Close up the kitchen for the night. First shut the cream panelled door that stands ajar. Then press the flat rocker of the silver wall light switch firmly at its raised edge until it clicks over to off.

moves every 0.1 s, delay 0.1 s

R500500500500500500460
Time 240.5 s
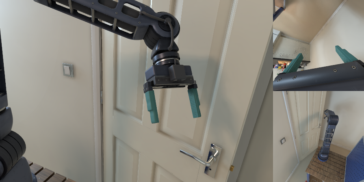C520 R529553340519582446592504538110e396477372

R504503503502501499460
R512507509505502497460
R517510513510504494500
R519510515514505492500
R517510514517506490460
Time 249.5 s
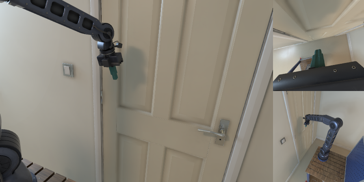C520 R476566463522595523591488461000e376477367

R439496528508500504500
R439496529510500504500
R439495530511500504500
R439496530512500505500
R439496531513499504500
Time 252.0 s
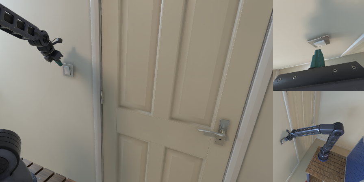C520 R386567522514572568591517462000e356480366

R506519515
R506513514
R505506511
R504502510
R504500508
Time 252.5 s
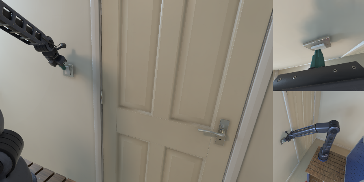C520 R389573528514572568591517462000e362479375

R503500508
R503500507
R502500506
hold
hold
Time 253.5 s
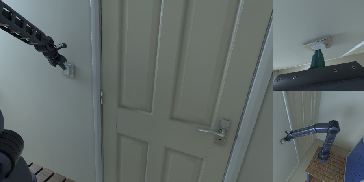C520 R388573527514573567591518462000e361479376

R480491455486498507540
R480490455483498508540
R481488458482499508540
R481487458482499507540
R484486463486499506524e484506481
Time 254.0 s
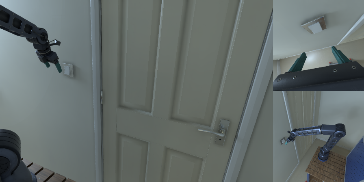C520 R380569507505587549590518460096e353481362

R487487469491499504500
R491490479
R495495489498500501500
hold
R500500500
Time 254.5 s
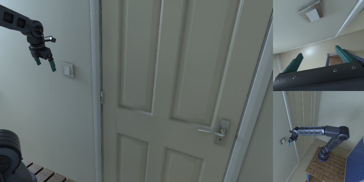C520 R375565497500592540589518459110e347484354

hold
hold
hold
hold
hold
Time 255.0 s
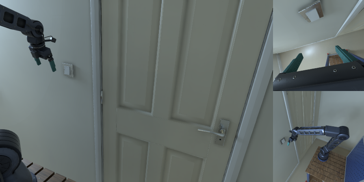C520 R375565497500592540589518459110e347484354

hold
hold
hold
hold
hold
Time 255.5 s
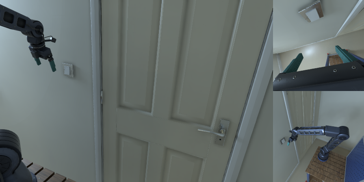C520 R375565497500592540589518459110e347484354

hold
hold
hold
hold
hold
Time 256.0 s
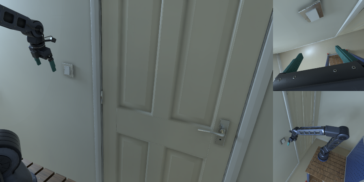C520 R375565497500592540589518459110e347484354

done
